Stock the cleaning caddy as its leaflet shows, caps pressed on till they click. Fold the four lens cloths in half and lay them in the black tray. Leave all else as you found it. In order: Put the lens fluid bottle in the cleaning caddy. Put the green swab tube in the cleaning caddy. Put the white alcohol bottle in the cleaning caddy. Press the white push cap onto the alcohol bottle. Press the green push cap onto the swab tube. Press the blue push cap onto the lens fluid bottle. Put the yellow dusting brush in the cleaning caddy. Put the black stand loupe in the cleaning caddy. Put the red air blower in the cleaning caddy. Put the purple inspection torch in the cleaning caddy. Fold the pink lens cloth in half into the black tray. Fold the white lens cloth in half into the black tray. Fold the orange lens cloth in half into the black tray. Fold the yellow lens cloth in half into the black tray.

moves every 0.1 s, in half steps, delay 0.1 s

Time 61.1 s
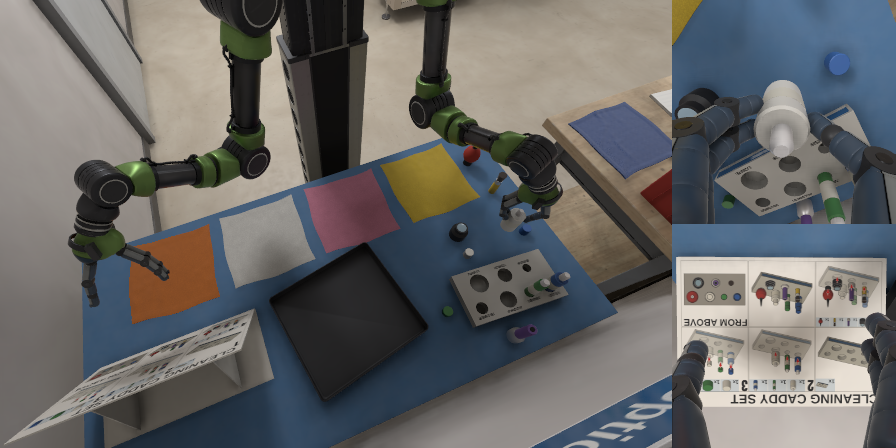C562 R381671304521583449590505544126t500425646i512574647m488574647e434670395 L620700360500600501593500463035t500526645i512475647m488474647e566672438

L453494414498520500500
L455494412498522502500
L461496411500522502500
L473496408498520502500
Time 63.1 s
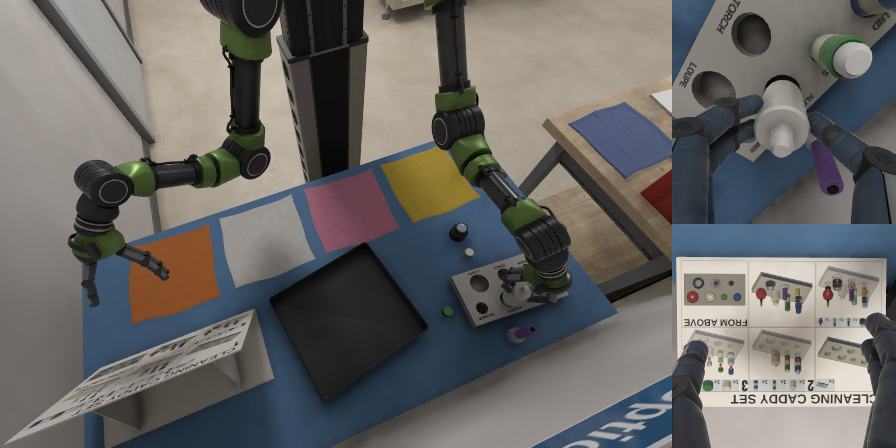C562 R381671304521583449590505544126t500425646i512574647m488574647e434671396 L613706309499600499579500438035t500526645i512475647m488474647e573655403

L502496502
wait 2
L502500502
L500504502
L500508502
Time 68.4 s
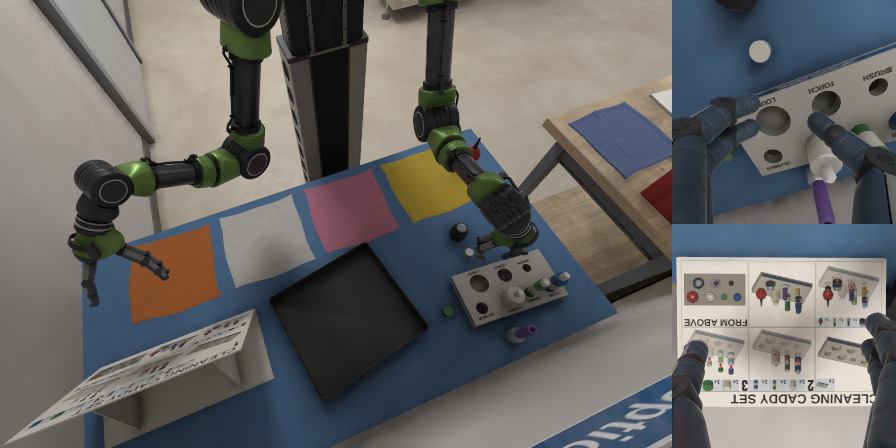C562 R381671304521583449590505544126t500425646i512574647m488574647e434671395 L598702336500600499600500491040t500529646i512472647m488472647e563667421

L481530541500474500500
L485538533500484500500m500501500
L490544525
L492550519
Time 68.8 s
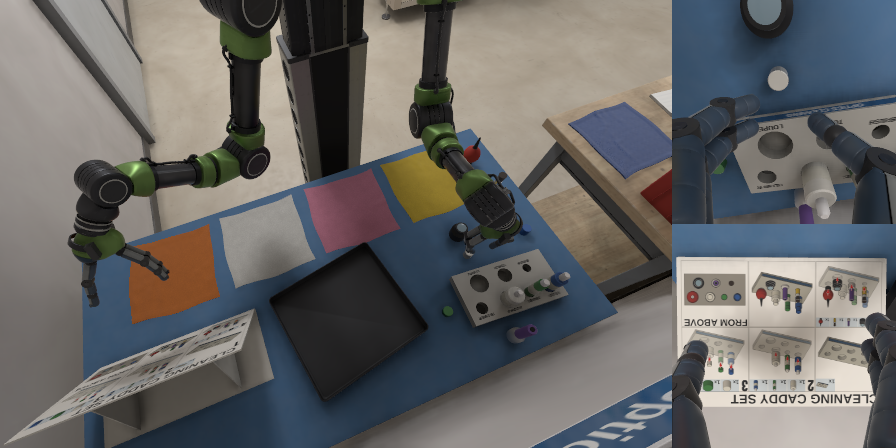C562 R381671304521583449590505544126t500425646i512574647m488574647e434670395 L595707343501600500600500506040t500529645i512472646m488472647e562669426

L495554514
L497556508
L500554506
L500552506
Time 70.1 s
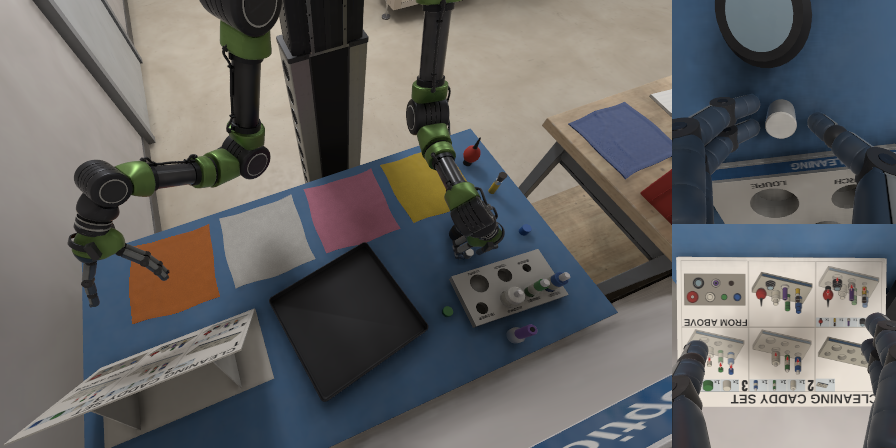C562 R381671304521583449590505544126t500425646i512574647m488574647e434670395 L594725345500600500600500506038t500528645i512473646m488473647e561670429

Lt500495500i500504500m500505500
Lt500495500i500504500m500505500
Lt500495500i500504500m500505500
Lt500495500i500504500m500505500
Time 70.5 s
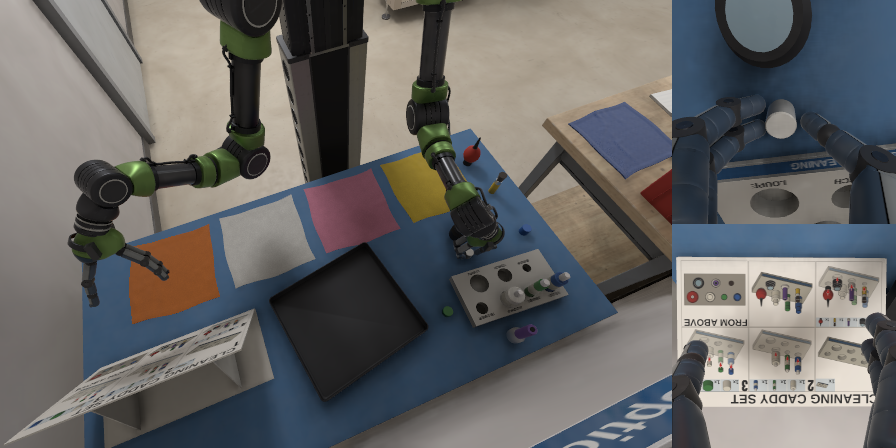C562 R381671304521583449590505544126t500425646i512574647m488574647e434670395 L594724345500600500600500506025t500521645i512478646m488480647e561670429

Lt500495500i500504500m500505500
Lt500495500i500504500m500505500
Lt500499500i500504500m500501500
Lt500501500i500504501
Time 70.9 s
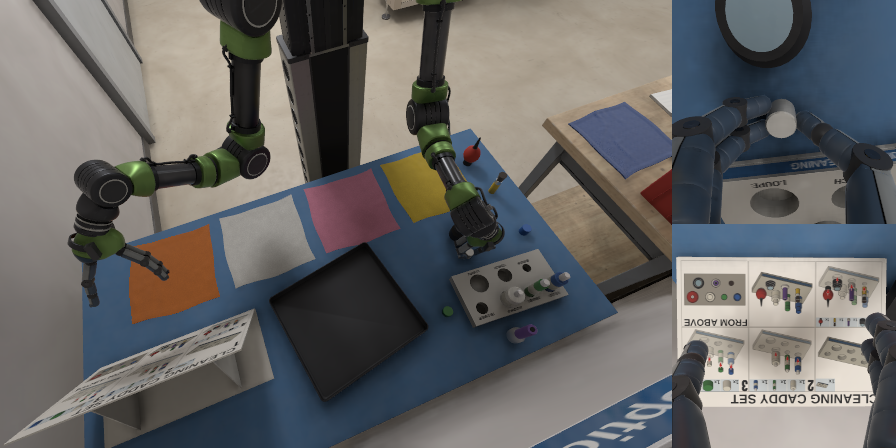C562 R381671304521583449590505544126t500425646i512574647m488574647e434670395 L594724345500600500600500506018t500518646i512482646m488482647e561670429

Li500504500
Lt500495498i500502499m500504498
Lt500486495i500507497m500510497
Lt500482493i500509496m500512496
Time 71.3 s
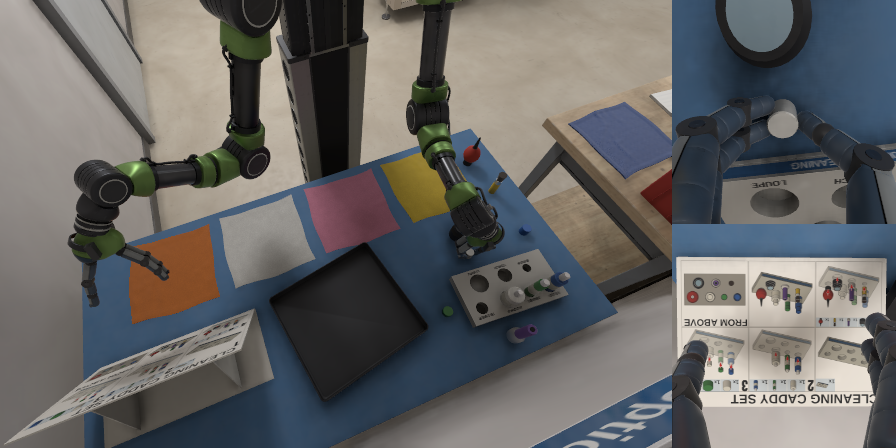C562 R381671304521583449590505544126t500425646i512574647m488574647e434671395 L594724345500600500600500506016t500517645i512484646m488483646e561670429

Lt500485494i500510496m500512496
Lt500486494i500511496m500513495
Lt500486494m500514495
Li500512495
Lt500485494m500515495
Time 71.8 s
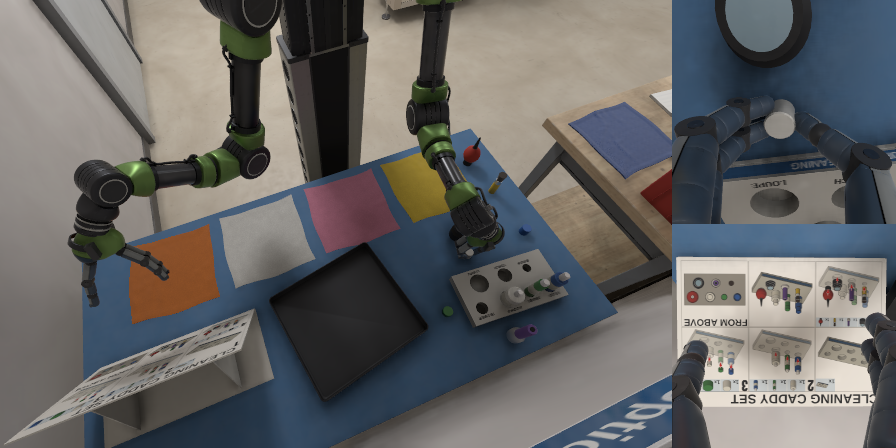C562 R381671304521583449590505544126t500425646i512574647m488574647e434670395 L594724345500600500600500506015t500515645i512484646m488483647e561670429

hold
L500498502t500484493i500513495m500515494
L500490502m500516494
L502482502
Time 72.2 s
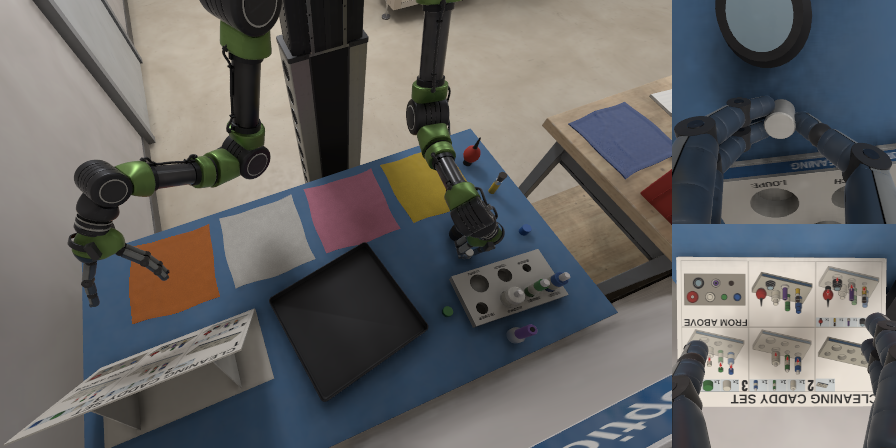C562 R381671304521583449590505544126t500425646i512574647m488574647e434670395 L594724345500600500600500506014t500515645i512484646m488483647e561670429

L502468500t500483493
L502454500i500514494m500517493
L502434498t500483492
L502420498t500482492
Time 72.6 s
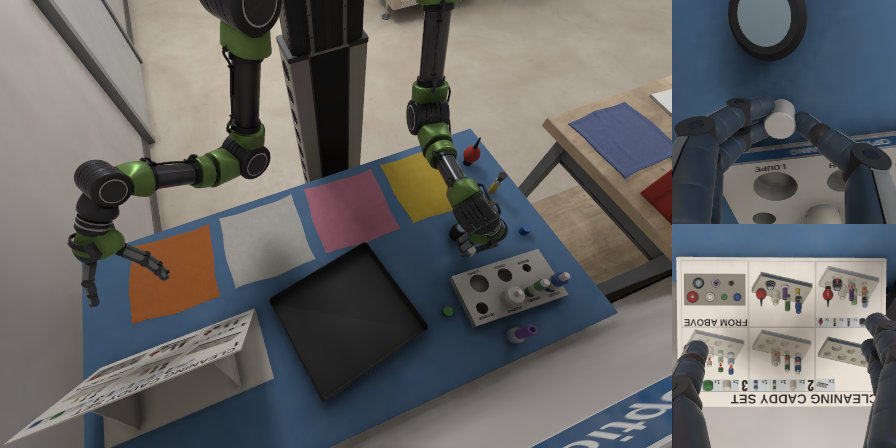C562 R381671304521583449590505544126t500425646i512574647m488574647e434670395 L594717345501600500600500506014t500515645i512484646m488484647e561670428

L507410493i500514494
L511408487i500515494m500518493
L516420475500510502500
L521438466500520502500
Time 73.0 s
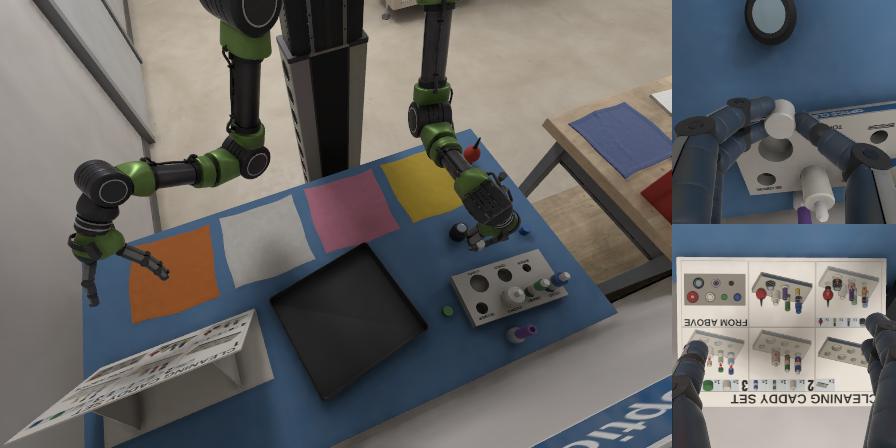C562 R381671304521583449590505544126t500425646i512574647m488574647e434670395 L595702342500600500600500505014t500515645i512484646m488484647e562668424

L528456456500530502500
L530470450500536502500
L533482444500538502500
L535488439500540502500
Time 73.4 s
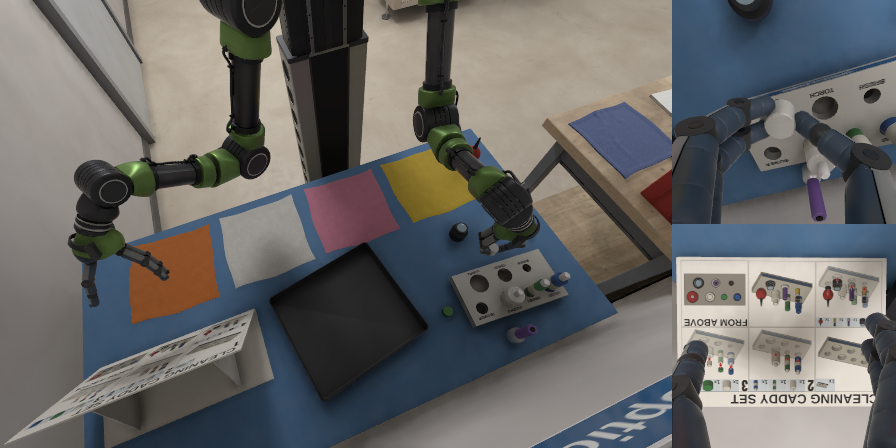C562 R381671304521583449590505544126t500425646i512574647m488574647e434670395 L599696335499600500599501488014t500515645i512484646m488484647e564666419

L537492437500540502500
L537492435498540502500
L537492435498540502500
L537490437498540502500
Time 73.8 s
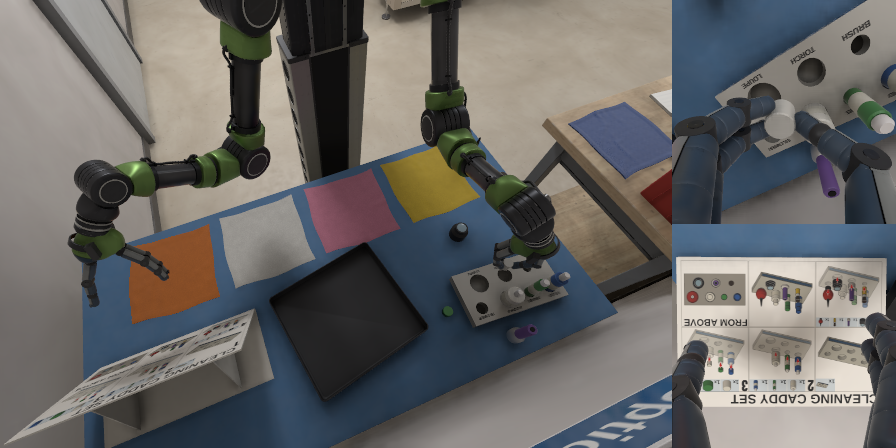C562 R381671304521583449590505544126t500425646i512574647m488574647e434671396 L606695322498600501592503462014t500515645i512484646m488484647e569660409

L535490439498540502500
L535494443498538502500
L528502452498530502500
L521512466498522502500
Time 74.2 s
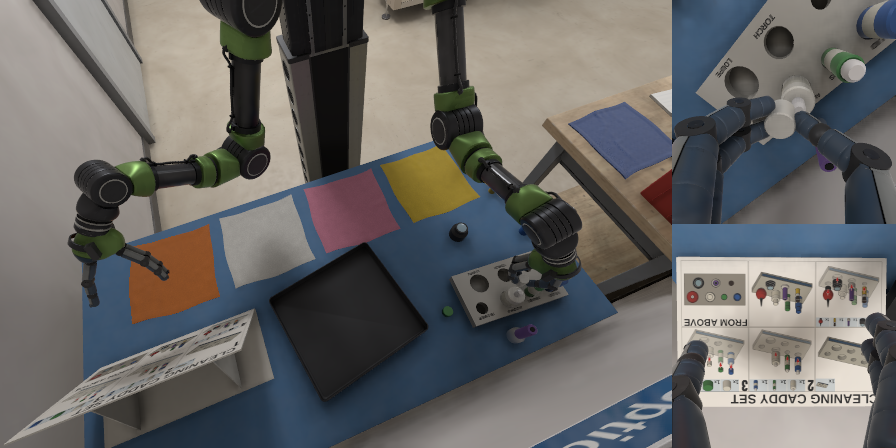C562 R381671304521583449590505544126t500425646i512574647m488574647e434671396 L611694312497600501583503444014t500515645i512484646m488484647e573656403

L511520483
L506522495
hold
hold
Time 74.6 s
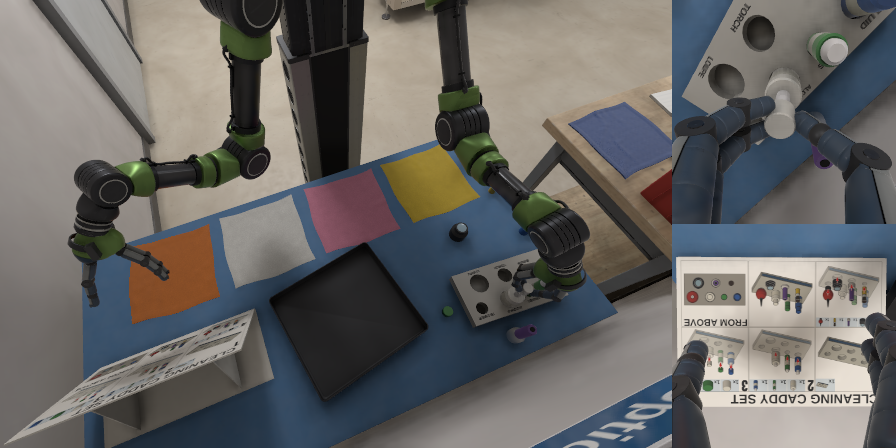C562 R381671304521583449590505544126t500425646i512574647m488574647e434671396 L613698309496600501579504438014t500515645i512484646m488484647e575653401

hold
hold
L502502502
L502506504
L502510504
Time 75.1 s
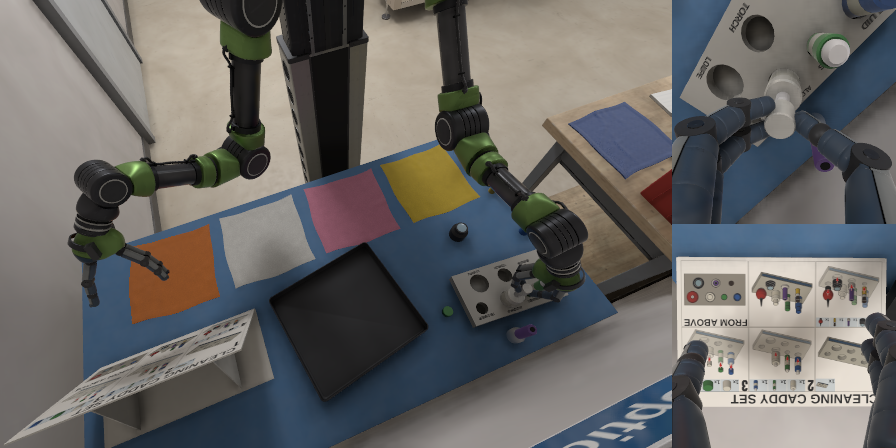C562 R381671304521583449590505544126t500425646i512574647m488574647e434671396 L613698309496600501579504438014t500515645i512484646m488484647e575653401

L502512504
L502512502
L502512502
L502512502
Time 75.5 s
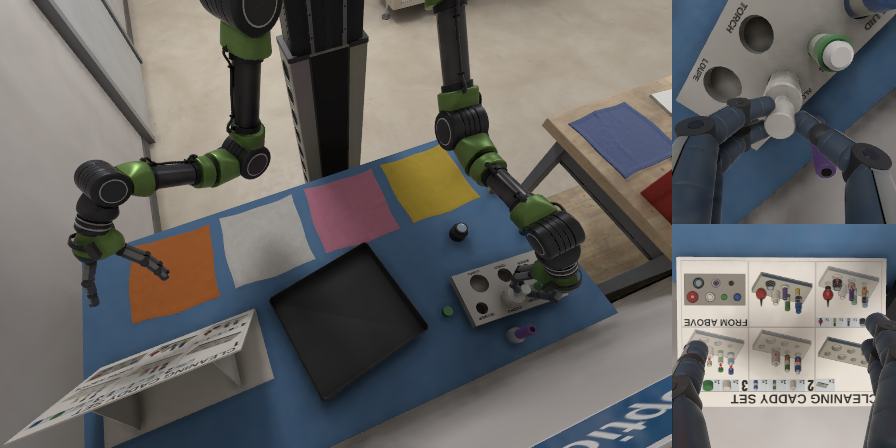C562 R381671304521583449590505544126t500425646i512574647m488574647e434671396 L613701309496600501579504438014t500515645i512484646m488484647e575654401

L502510502
L502510502m500519492
L500510504
L500510504
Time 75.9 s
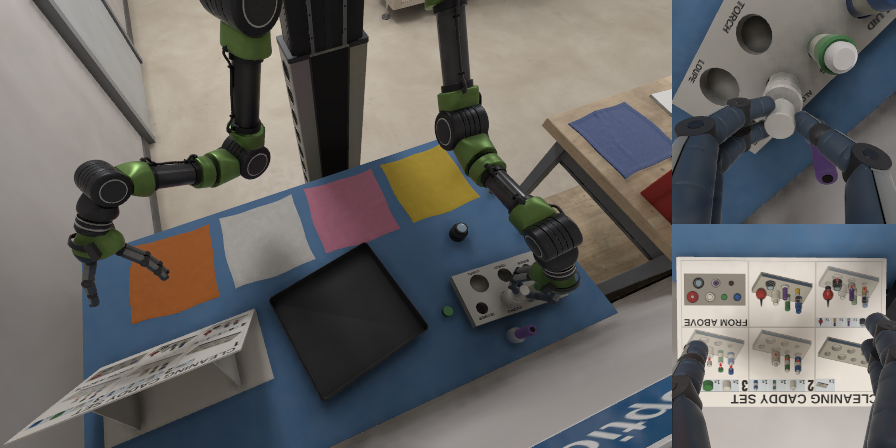C562 R381671304521583449590505544126t500425646i512574647m488574647e434671396 L613703309496600501579504438014t500515645i512484646m488484646e575654401

L500508504
L502506502
L502506502
L502506502
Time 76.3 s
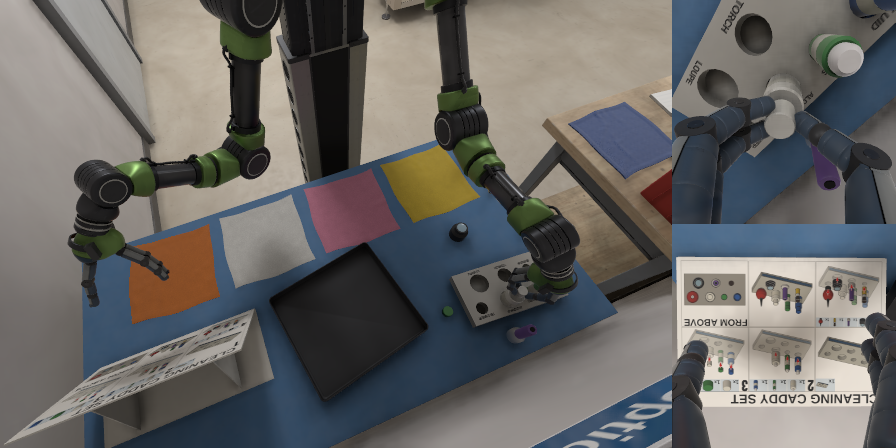C562 R381671304521583449590505544126t500425646i512574647m488574647e434671396 L613704309496600501579504438014t500515645i512484646m488484646e575654401

L502504502
L500504502
L500504502
L500506502
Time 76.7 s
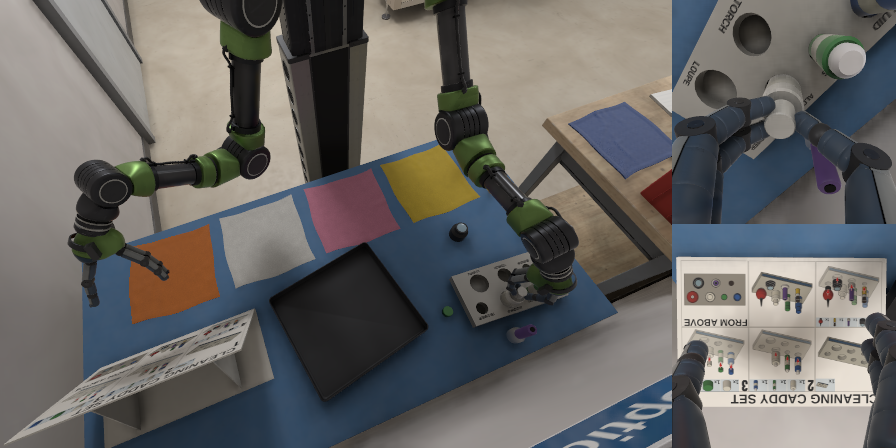C562 R381671304521583449590505544126t500425646i512574647m488574647e434671396 L613705309496600501579504438014t500515645i512484646m488484646e575654401

L502506504
L502506504
L502508504
hold
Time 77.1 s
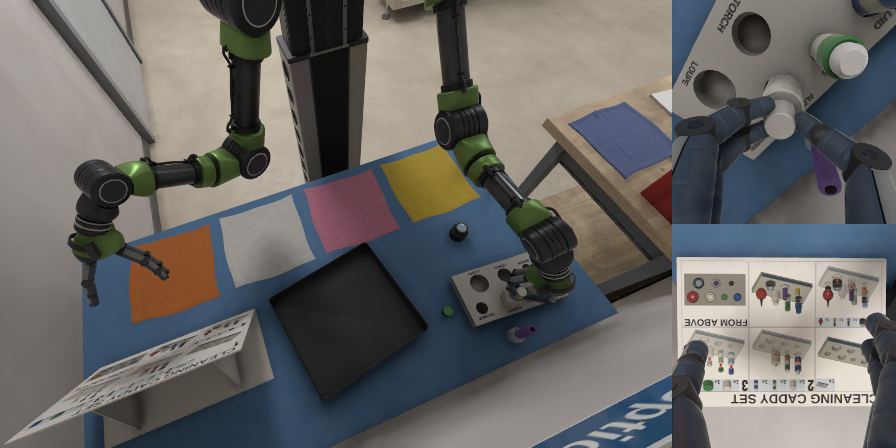C562 R381671305521583449590505544126t500425646i512574647m488574647e434670396 L613706309496600501579503438014t500515645i512484646m488484646e575654401

hold
L502510504
L502512504
L502516504
L500518504
L500520504
L502522504t500483493m500519492
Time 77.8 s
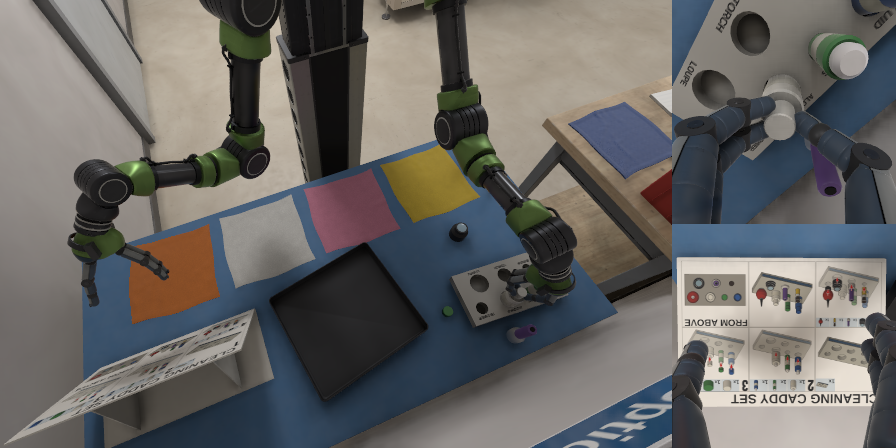C562 R381671305521583449590505544126t500425646i512574647m488574647e435670396 L613706309496600500579503438014t500515644i512485645m488484646e575654401

hold
Lt500481491i500514495m500516494
hold
hold
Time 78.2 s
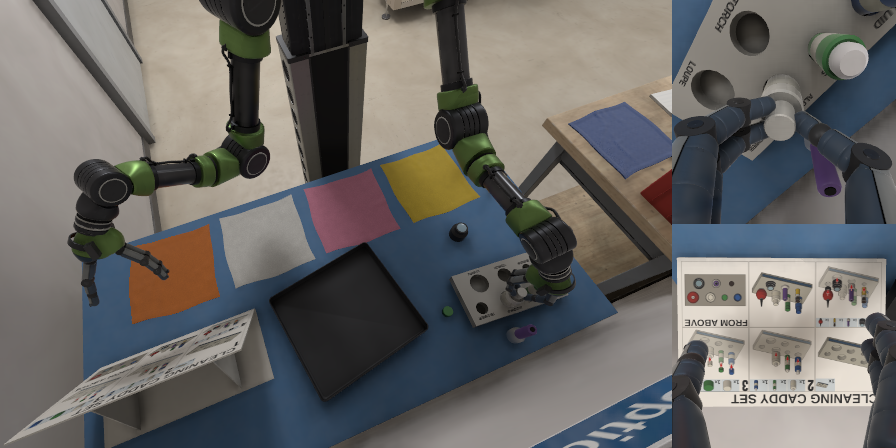C562 R381671305521583449590505544126t500425646i512574647m488574647e435670395 L613706309496600500579503438013t500515644i512484645m488484646e575653401

L500516506
L500512506
L500508506
L500504506
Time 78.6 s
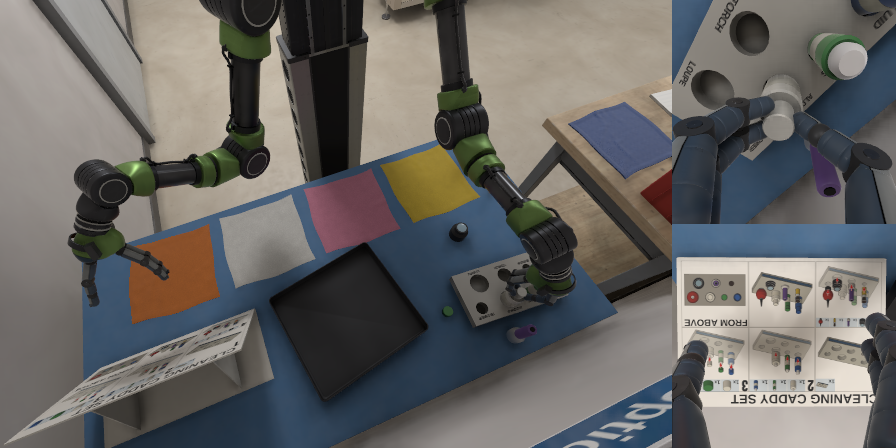C562 R381671304521583449590505544126t500425646i512574647m488574647e434671395 L614706309496600500579503438013t500514644i512484645m488483646e575654401

L500502504
L500498504
L500494504
L500492504
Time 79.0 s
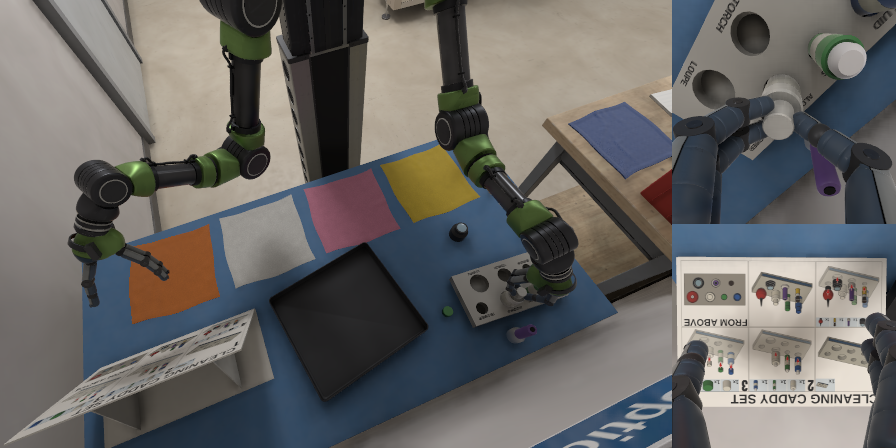C562 R381671304521583449590505544126t500425646i512574647m488574647e434671395 L613706309496600501579504438014t500514644i512483646m488482646e575654401

hold
hold
hold
hold
L502494502
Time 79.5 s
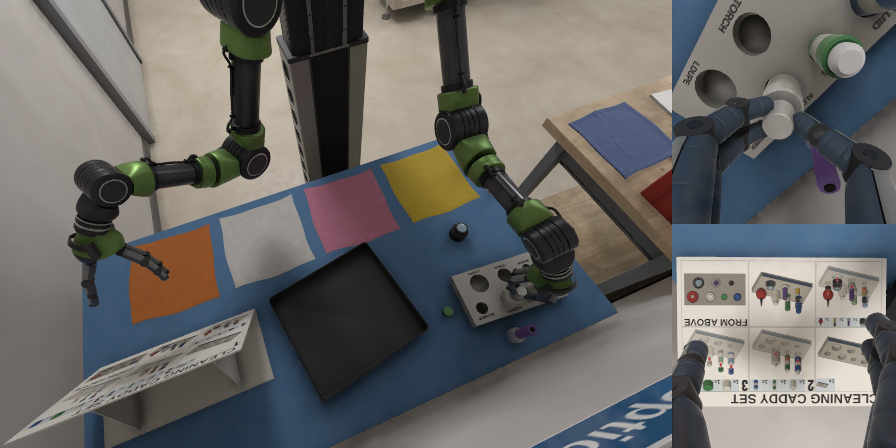C562 R381671304521583449590505544126t500425646i512574647m488574647e434671396 L613705309496600501579504438014t500514644i512483646m488482646e575654401

L502492502
L500490502
L500490504
hold
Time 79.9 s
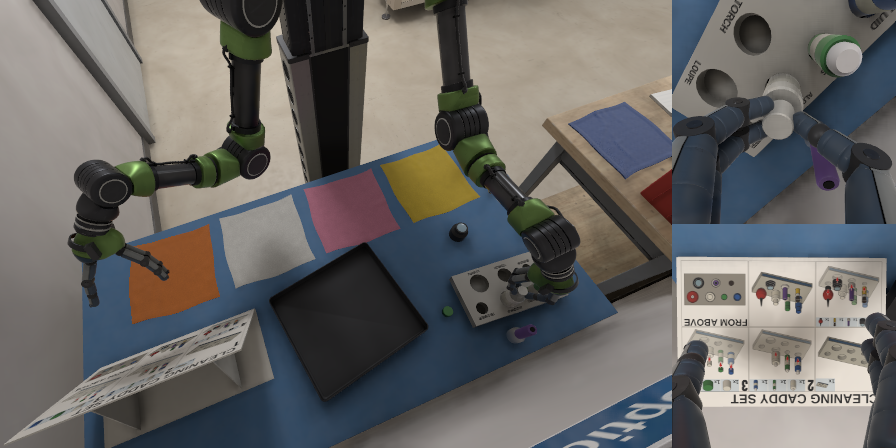C562 R381671304521583449590505544126t500425646i512574647m488574647e434670396 L613704309496600501579504438014t500514644i512483646m488482646e575654401

hold
hold
L502494502
L502490502502500502500
L502484500
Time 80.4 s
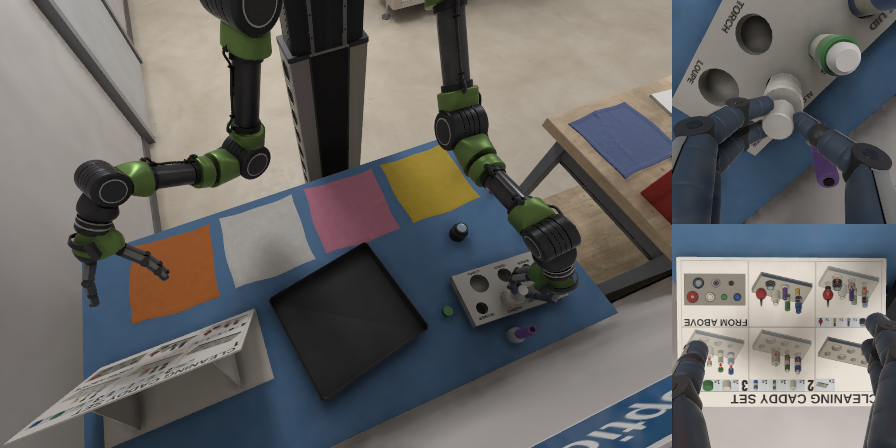C562 R381671304521583449590505544126t500425646i512574647m488574647e434671396 L613703309496600501579504438014t500514644i512483646m488482646e575654401

L502482502502502504500
L502482502
L502486502502500504500
L500494502502500502500
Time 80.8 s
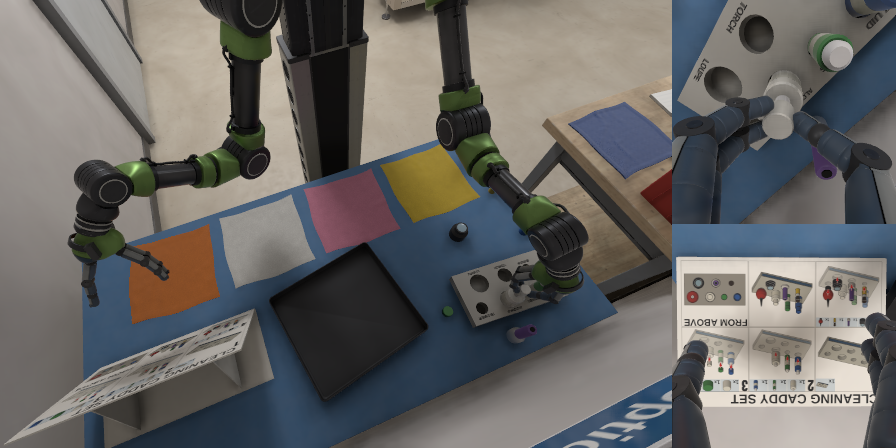C562 R381671304521583449590505544126t500425646i512574647m488574647e434671396 L613700309494600502578506438014t500514644i512483646m488482646e576653400

L500504502
L500512502
L500514502
L502516504
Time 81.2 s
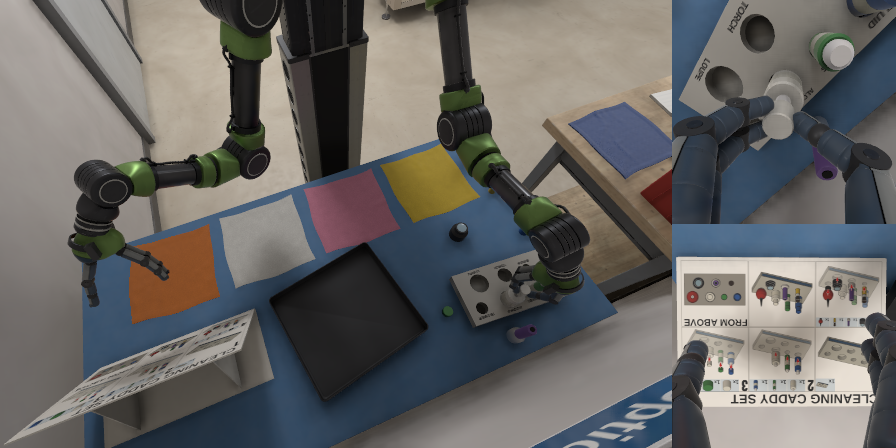C562 R381671304521583449590505544126t500425646i512574647m488574647e434671396 L613701308494600503578507438014t500514644i512483646m488482646e576652400

L502516504
L502516504
L500516502
L500516502
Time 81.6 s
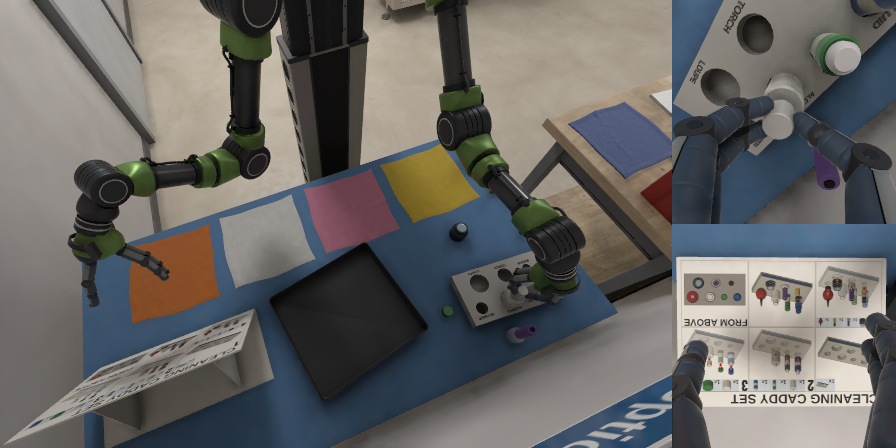C562 R381671304521583449590505544126t500425646i512574647m488574647e434671396 L613704309494600503578507438014t500514644i512483646m488482646e576653400

L500514502
hold
hold
hold
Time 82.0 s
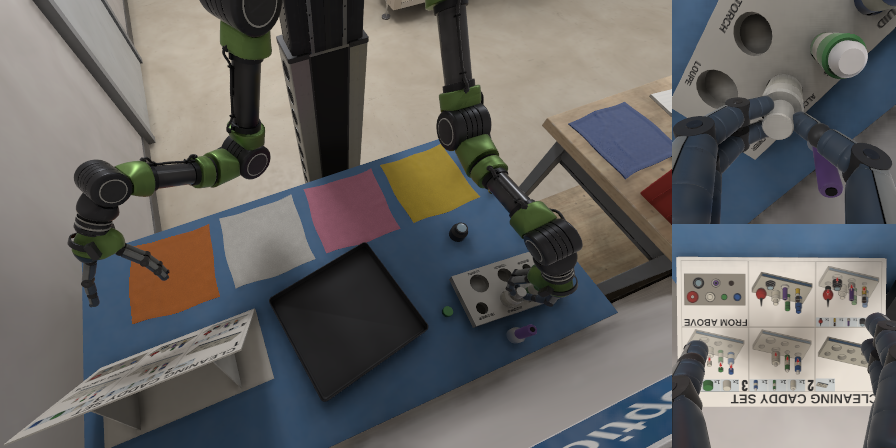C562 R381671304521583449590505544126t500425646i512574647m488574647e434670396 L613706309494600503578507438014t500514644i512483646m488482646e576653400

L502506504t500477488i500521491m500524490
L502508504t500475487i500522490m500525489
L500510504
L500514504
L500516504
L500518504
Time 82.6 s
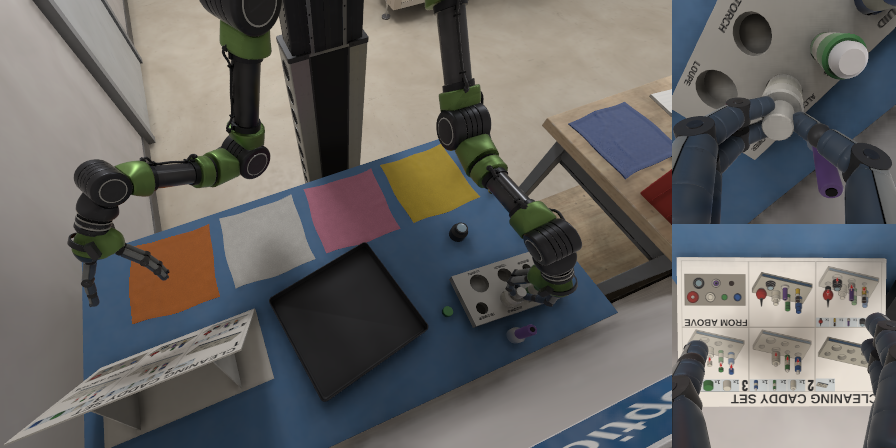C562 R381671305521583449590505544126t500425646i512574647m488574647e434670396 L613706308494600502578506438013t500514643i512484645m488483646e576652400

L500520504
L500522506
L500524506
L500528506
